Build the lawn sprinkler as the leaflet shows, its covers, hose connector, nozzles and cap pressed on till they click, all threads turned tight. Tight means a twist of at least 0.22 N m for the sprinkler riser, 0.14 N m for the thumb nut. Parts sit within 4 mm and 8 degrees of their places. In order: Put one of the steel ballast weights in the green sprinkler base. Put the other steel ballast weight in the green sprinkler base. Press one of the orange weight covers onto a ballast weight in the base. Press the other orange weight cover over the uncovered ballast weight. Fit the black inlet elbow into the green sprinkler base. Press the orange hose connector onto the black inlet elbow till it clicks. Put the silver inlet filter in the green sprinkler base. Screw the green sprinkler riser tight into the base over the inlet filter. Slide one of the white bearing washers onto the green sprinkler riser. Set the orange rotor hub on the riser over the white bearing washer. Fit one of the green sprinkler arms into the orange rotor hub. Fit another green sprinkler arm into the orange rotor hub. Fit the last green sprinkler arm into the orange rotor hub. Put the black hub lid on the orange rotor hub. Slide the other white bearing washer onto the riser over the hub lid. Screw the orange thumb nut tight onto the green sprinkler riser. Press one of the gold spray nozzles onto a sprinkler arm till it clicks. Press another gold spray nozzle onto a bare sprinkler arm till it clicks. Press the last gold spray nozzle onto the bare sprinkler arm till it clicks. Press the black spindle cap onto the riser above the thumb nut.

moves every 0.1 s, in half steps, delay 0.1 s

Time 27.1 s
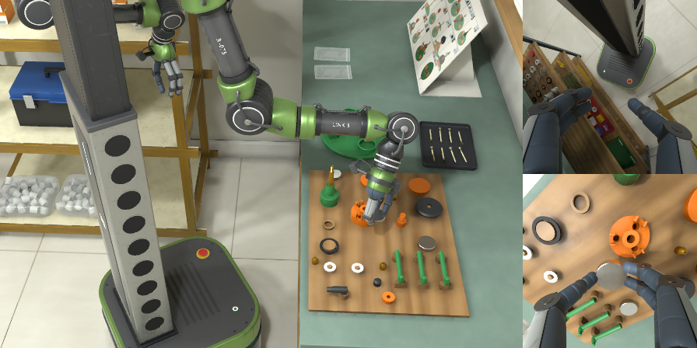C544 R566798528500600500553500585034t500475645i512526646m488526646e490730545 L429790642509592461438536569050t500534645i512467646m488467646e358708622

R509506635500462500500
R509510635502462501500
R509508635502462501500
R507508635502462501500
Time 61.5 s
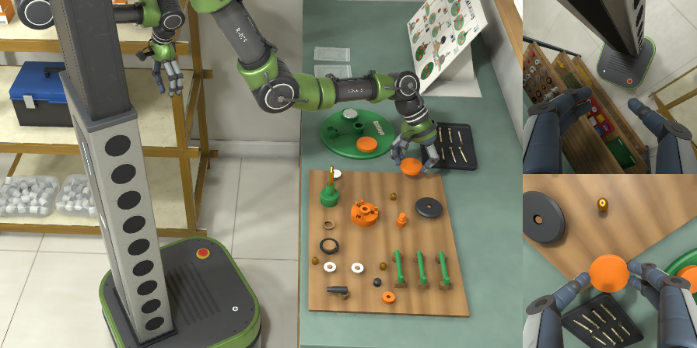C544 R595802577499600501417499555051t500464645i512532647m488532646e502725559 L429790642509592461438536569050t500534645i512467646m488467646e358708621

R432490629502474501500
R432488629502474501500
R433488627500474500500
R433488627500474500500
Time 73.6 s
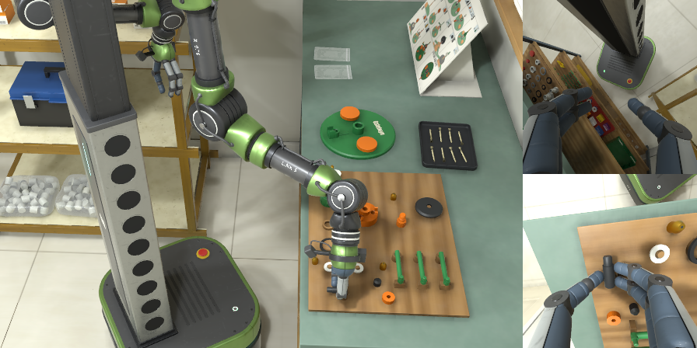C544 R540808478500600500507500600013t500483646i512514647m488513648e472733543 L429790642509592461438536569050t500534645i512467646m488467646e358708621

Rt500507497i500495498m500493497
Rt500512494i500491496m500489495
Rt500513494i500490496m500488495
Ri500489496m500488495
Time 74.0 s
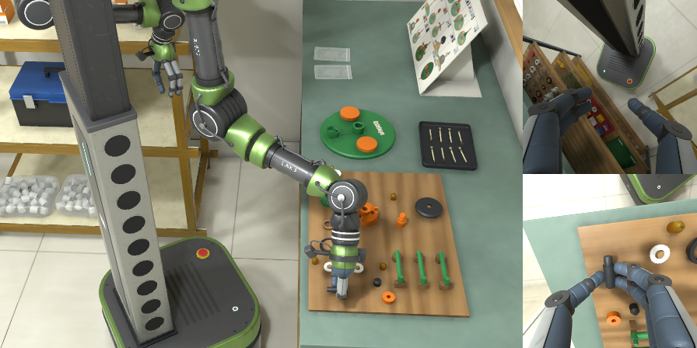C544 R540808478500600500507500600011t500485645i512513647m488513647e472733543 L429790642509592461438536569050t500534645i512467646m488467646e358708621

hold
hold
R500484500
R500468500
R500448500
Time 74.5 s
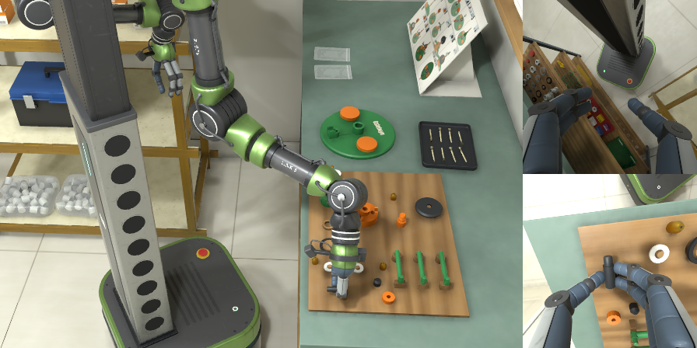C544 R540807478500600500507500600010t500485645i512513647m488513647e472733543 L429790642509592461438536569050t500534645i512467646m488467646e358708621

R499436502
R503430511
R511432528500498500500
R527452561500496500500
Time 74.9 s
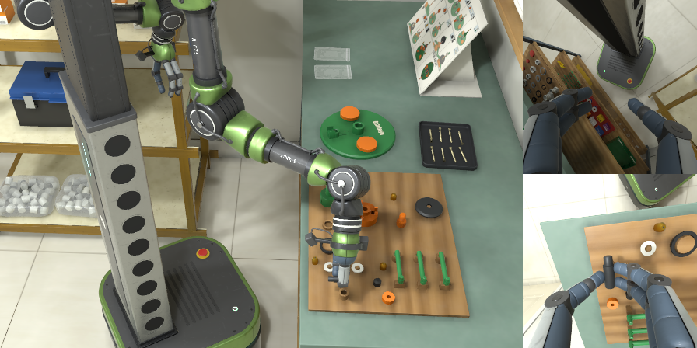C544 R540797478500600500507500600010t500485645i512513647m488513647e471733544 L429790642509592461438536569050t500534645i512467646m488467646e358708621

R543474594500494500500
R553494618500492500500
R559502626500492500500
R559504628502492501500
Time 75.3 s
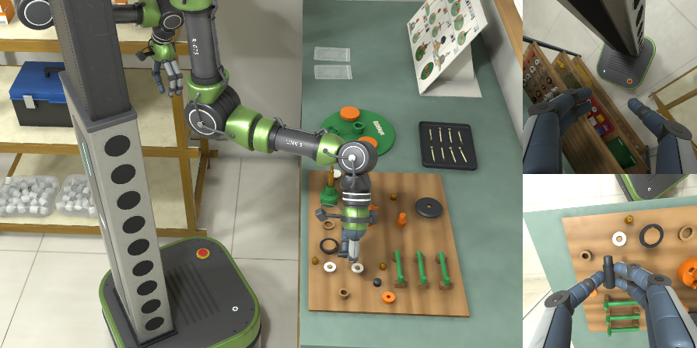C544 R547792493500600499504501600010t500485645i512513647m488513647e469733546 L429790642509592461438536569050t500534645i512467646m488467646e358708621

R561506628502492499500
R561506628502490499500
R558506630502490499500
R556506631502490501500
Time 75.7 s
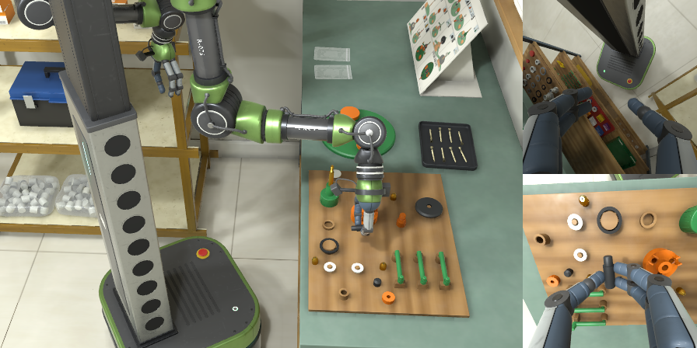C544 R557793514500600499499501600010t500485645i512513647m488513647e471733546 L429790642509592461438536569050t500534645i512467646m488467646e358708621

R551504632502490501500
R540506635500492500500
R529506638501492498500
R512506640502492499500
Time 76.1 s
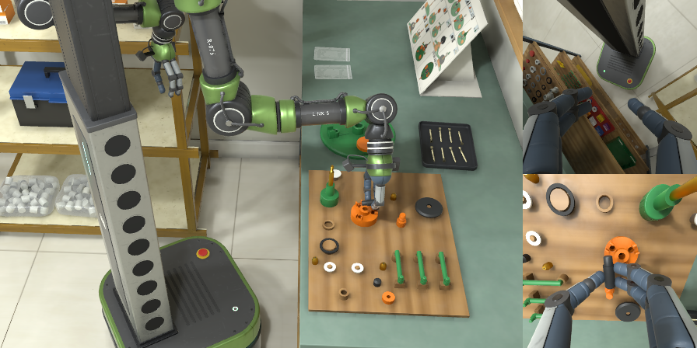C544 R565794536500600499494501600010t500485645i512513647m488513647e478732547 L429790642509592461438536569050t500534645i512467646m488467646e358708621

R499506641502490501500
R483506638502490501500
R473504638502490501500
R462506635502492501500
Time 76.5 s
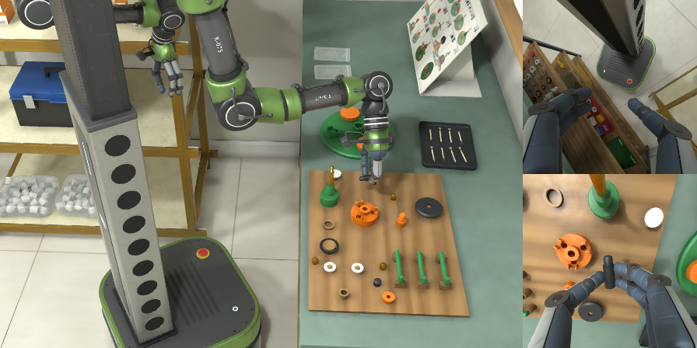C544 R566795559500600499488501599010t500485645i512513647m488513647e481732551 L429790642509592461438536569050t500534645i512467646m488467646e358708621

R458506634502492501500
R455506635502492501500
R455504635502490501500
R455504635502490501500
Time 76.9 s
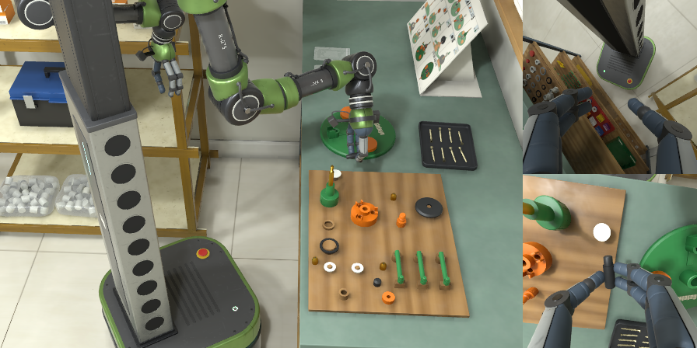C544 R559796582500600499484501599010t500485645i512513647m488513647e482731555 L429790642509592461438536569050t500534645i512467646m488467646e358708621

R456504631502492501500
R460506626502492501500
R464504612
R469504591502494501500t500511496i500489495m500488495
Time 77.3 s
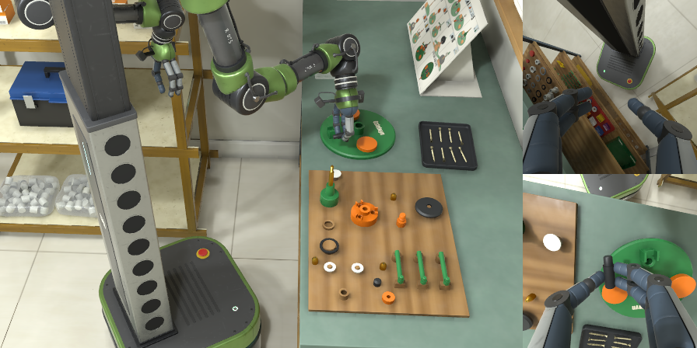C544 R552797603501600499479501598010t500485645i512513647m488513647e484730562 L429790642509592461438536569050t500534645i512467646m488467646e358708621

R476502566
R486500538
hold
R497500503
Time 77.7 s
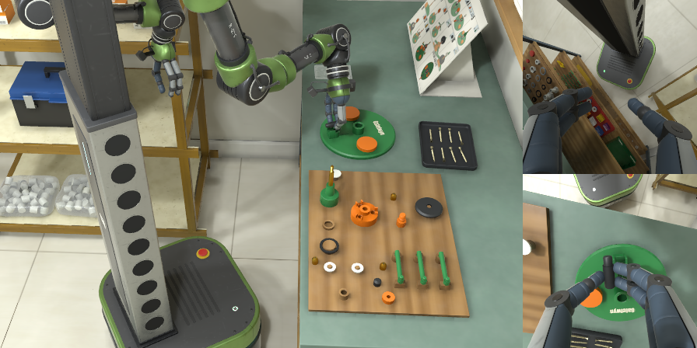C544 R548798614501600500477500597010t500485645i512513646m488513647e487728568 L429790643509591461438536569050t500534645i512467646m488467646e358708621

R498500499
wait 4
R499498496
hold
hold
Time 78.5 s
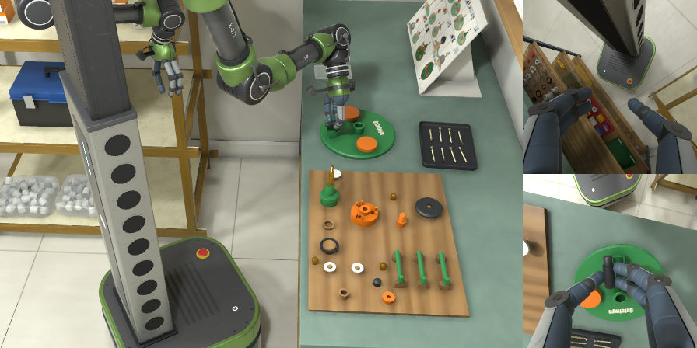C544 R548798615500600500477500597010t500485645i512513646m488513647e487728568 L429790642509591461438536569050t500534645i512467646m488467646e358708621

hold
hold
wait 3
R496506515505498505500
R493512527510498511500
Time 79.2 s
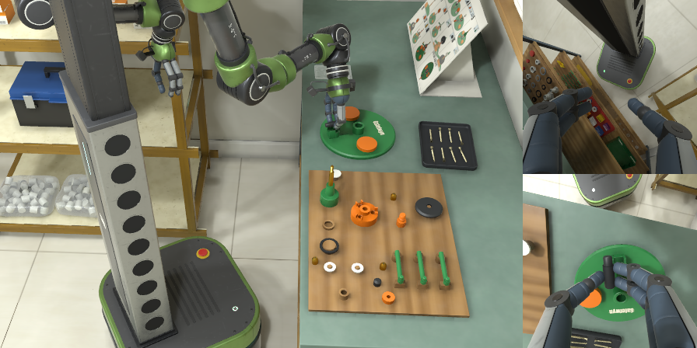C544 R548798614500600500477500597010t500485645i512513646m488513647e487728568 L429790642509591461438536569050t500534645i512467646m488467646e358708621

R493516527510498511500
R496516515
R498514506
R498512499
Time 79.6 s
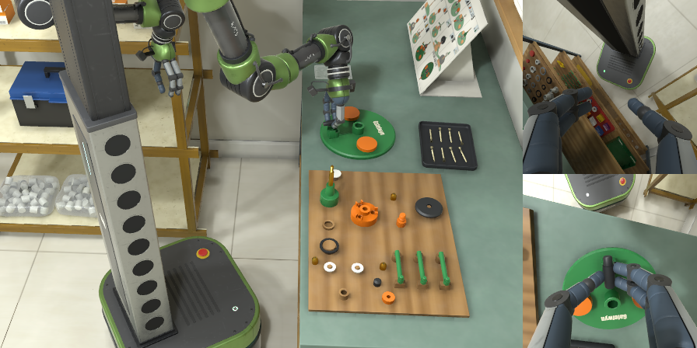C544 R547800618495600505476494597010t500485645i512513646m488513647e489727570 L429790642509591461438536569050t500534645i512467646m488467646e358708621

R498512499
R499512498
R499512498
R499512498
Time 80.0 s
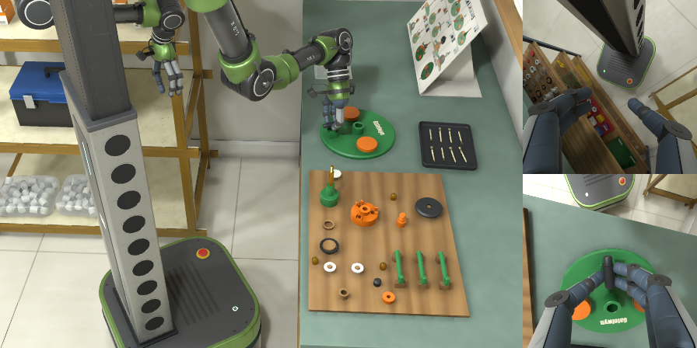C544 R547803618495600505476494597010t500485645i512513646m488513647e489727571 L429790642509591461438536569050t500534645i512467646m488467646e358708621

hold
hold
hold
hold
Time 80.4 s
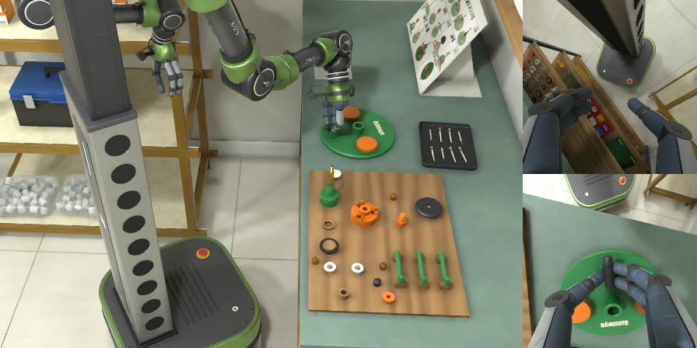C544 R547804618495600505476494597010t500485645i512513646m488512646e489727571 L429790642509591461438536569050t500534645i512467646m488467646e358708621

hold
Rt500509497i500492497m500491497
Rt500503499i500497499m500497499
Rt500499500i500501500m500501500
Rt500498500i500502500m500502500
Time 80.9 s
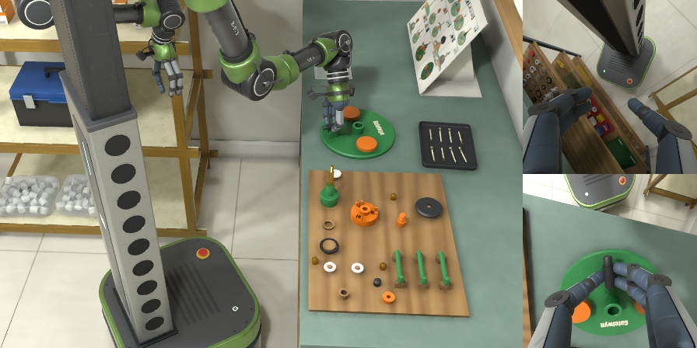C544 R547804618495600505476494597011t500484645i512513646m488513647e489727571 L429790642509591461438536569050t500534645i512467646m488467646e358708621

Rt500497500i500504500m500503500
Rm500503500
Ri500503500
Ri500502500m500502500
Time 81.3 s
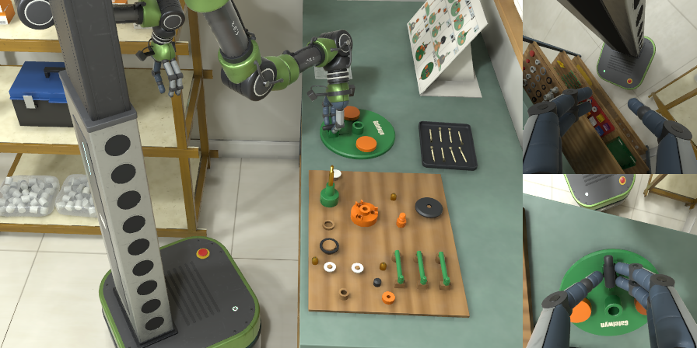C544 R547804618495600505476494597017t500481646i512516646m488516647e489727571 L429790642509591461438536569050t500534645i512467646m488467646e358708621

Rm500502500
hold
hold
R498488499t500497500i500504501m500504500
R501474498
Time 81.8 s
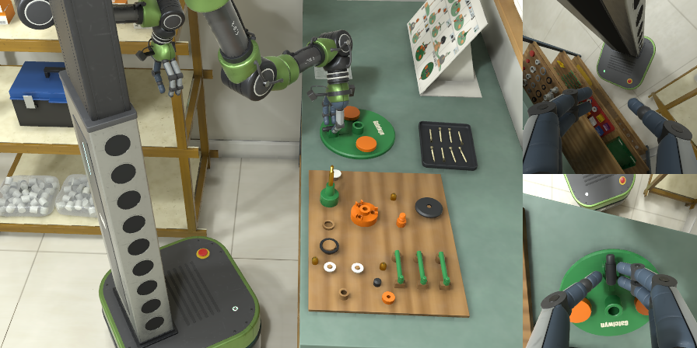C544 R547804618495600505476494597020t500481646i512518646m488518647e489727571 L429790642509591461438536569050t500534645i512467646m488467646e358708621

R503456488500502500500i500503500
R509446473500506500500
R522456442498514499500
R537474410498522499500
